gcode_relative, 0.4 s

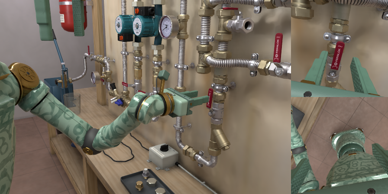R 410 41 658, 0 0 -100, 0 -100 0, 110. L 666 379 444, 70 71 1, 71 -70 -9, 41. Camera 697 -436 687, -24 93 -29, 97 25 0

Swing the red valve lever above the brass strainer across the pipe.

T2 G91 G1 X25.9 Y28.3 Z0.3
